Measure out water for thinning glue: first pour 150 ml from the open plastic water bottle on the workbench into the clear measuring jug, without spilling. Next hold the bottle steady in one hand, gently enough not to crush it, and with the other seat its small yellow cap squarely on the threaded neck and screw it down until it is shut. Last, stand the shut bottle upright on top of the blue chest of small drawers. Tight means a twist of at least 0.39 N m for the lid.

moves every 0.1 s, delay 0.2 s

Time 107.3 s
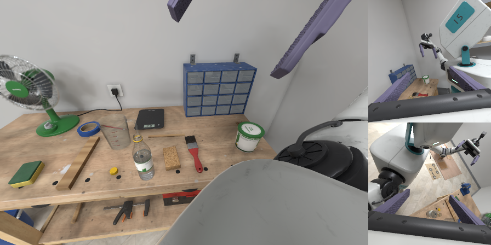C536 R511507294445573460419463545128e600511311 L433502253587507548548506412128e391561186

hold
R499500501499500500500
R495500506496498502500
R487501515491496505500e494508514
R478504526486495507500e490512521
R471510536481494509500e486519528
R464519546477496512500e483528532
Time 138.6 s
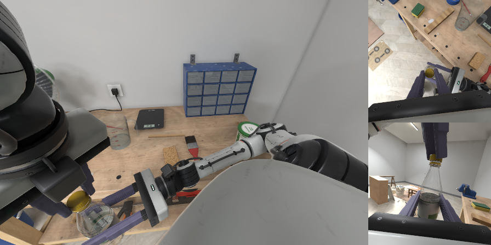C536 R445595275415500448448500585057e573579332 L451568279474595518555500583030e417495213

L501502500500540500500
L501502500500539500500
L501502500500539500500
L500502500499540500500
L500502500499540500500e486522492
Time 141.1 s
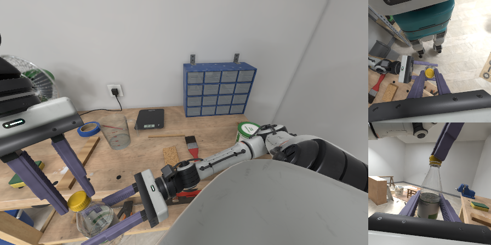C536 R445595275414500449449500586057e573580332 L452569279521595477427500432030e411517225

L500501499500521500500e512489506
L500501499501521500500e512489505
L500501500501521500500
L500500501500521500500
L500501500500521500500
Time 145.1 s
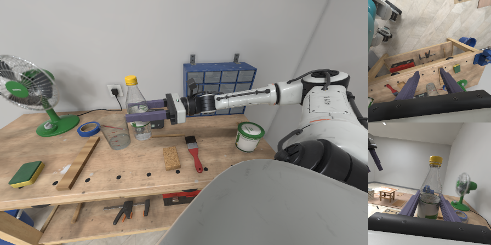C536 R456560345402500480480500598057e589536333 L429554253481591538402482493066e398508169

R526477544500511500500
R528476543500511500500
R531477542500512500500
R532477541500512500500
R534478540500512500500
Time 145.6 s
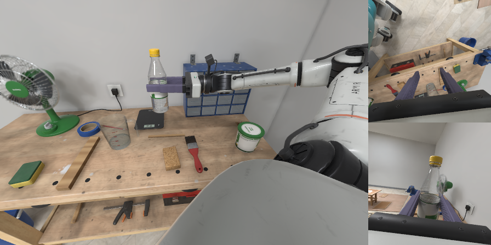C536 R470546369400500500500500600057e594523325 L429554254481591538402482493066e398508169

R535479539500512500500e504484487
R536479539500512501500e503485488
R538480538500513500500 L500500500
R539480537500513500500
R540481537500513500500
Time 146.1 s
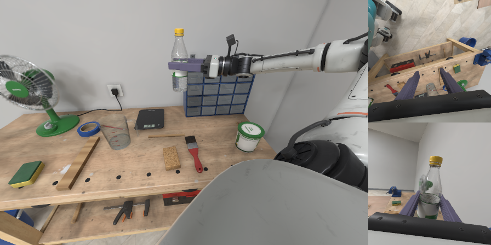C536 R489534392403500523523500597057e597514317 L429554254481591538402482493066e398508169

R541483537500513500500e501492492
R542484537501514500500e500493494
R542485536501514500500e499494496
R541487537500514500500e498496499
R535490540500514500500e496500505
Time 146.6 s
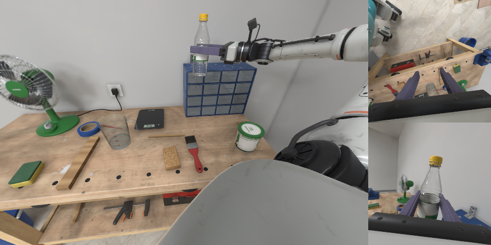C536 R512524413412500547547500588057e598509312 L429554254481591538402482493066e398508169

R526492544500514500500e493504512
R516496549500515500500e489508520
R507499552500515501500e485511525
R500501553500515501500
R498502553500514500500
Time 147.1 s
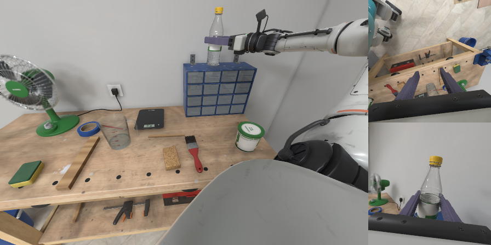C536 R529519437427500568568499573057e594509318 L429554254481591538402482493066e398508169

R498505546500513500500
R499508538500511500500
R500509526500508500500
R500510514500504500500
R499507506
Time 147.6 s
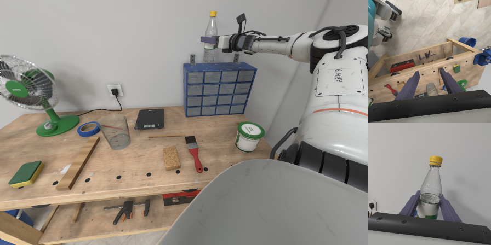C536 R529521463446500584584500554057e581517333 L429554254481591538402482493066e398508169

R499505501
R499502499500501500500
hold
hold
R500500500
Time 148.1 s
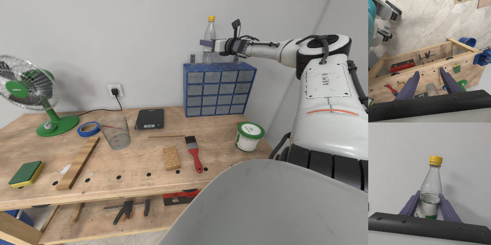C536 R529525467449500586586500551057e579521335 L429554254481591538402482493066e398508169

hold
hold
R500502499
R500506499
R500508499
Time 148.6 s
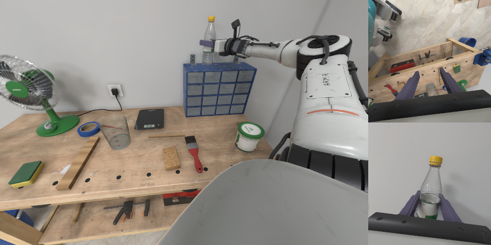C536 R529525467449500586586500551057e579521336 L429554254481591538402482493066e398508169

R499508499
R499505499
R500503500500499500537
hold
R500501500500500500500
